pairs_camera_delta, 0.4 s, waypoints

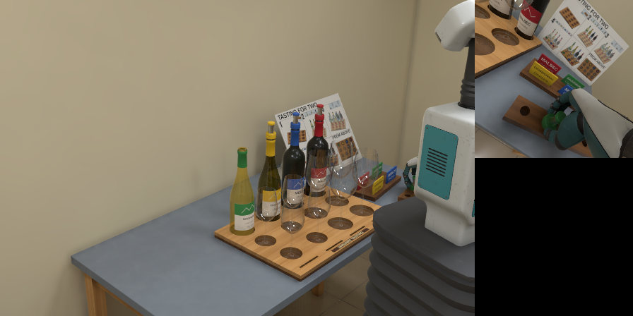R 661 100 2175, 0 92 39, -74 -26 61, 24, tips 15 25 124, 25 65 126, 5 65 125, -10 40 60, -21 40 54. Base. Camera 989, 0 -92 -39

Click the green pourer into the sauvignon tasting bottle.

position x=-10 y=-37 z=-16 rotation rx=+0.3 ry=-0.8 rz=+0.0 grip=-15 thumb thumb_x=+4 thumb_y=+33 thumb_z=-13 index index_x=-3 index_y=-19 index_z=-7 middle middle_x=+0 middle_y=-15 middle_z=-7 ring ring_x=+0 ring_y=+2 ring_z=-4 little little_x=+0 little_y=+1 little_z=-3 | base forward=+0 left=+0 turn_left=+0.0
